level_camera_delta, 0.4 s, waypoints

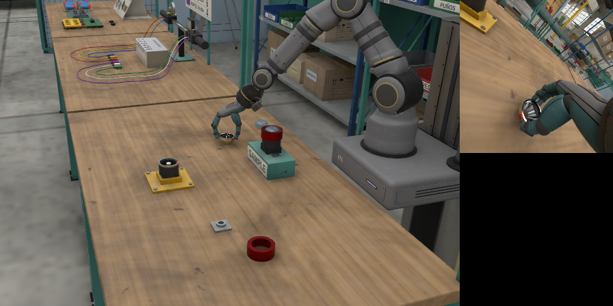R 3 624 1469, 0 100 0, -98 0 20, 43, tips 13 12 105, 20 69 106, 5 66 106. Base. Camera 653, 1 42 91, 100 -2 0

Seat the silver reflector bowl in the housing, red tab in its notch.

R500489500500500500498t500499500i500493499m500501499 B500500500
